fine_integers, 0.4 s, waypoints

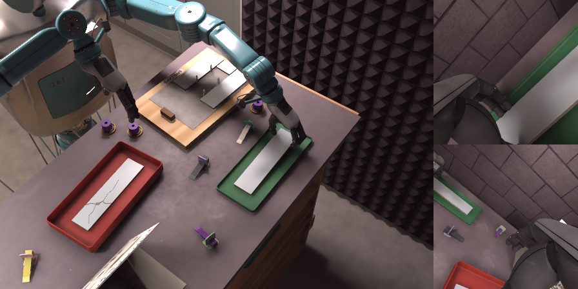R 509 -27 250, 0 0 -100, 100 0 0, 96, tips 15 -12 123, 21 106 124, 4 106 125. L 765 327 27, -1 4 -100, -99 -14 0, 53, tips 16 -11 124, 24 -80 125, 6 -80 125. Base. Camera 1294 -400 1130, -46 41 -79, 69 72 -3
50859,-2741,24970,-22211,-22212,-5,9600,1503,-1201,12308,2121,10562,12426,404,10632,12533,76525,32727,2658,-23539,20355,539,5349,1568,-1119,12424,2397,-7975,12548,638,-7960,12511,0,0,0

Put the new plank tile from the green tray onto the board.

50851,-2716,24962,-22211,-22214,-3,9600,1500,-1198,12309,2123,10560,12426,403,10630,12534,76123,36138,2973,-23517,20320,606,3874,1610,-2261,12336,2287,-7408,12442,625,-7414,12417,-18,-14,-5
